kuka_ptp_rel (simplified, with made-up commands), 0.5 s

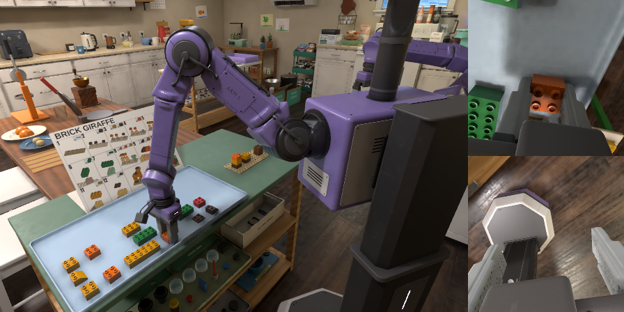R joints 155 70 51 129 79 119 -167, 355 -260 291, 0 0 -100, 0 -100 0, 94. L joints 163 37 -60 124 -3 -17 -112, 204 544 20, 0 0 -100, -83 -55 0, 31. Torso joints 688. Base. Camera -465 564 618, 84 -29 -46, -34 -94 -2

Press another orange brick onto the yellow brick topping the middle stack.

R: PTP_REL {A1 -0.04, A2 -0.10, A3 -0.02, A4 -0.22, A5 0.02, A6 0.02, A7 -0.16}
L: PTP_REL {A1 2.05, A2 -11.97, A3 4.37, A4 4.95, A5 6.16, A6 -7.27, A7 4.88}
L: GRIP(21.2)
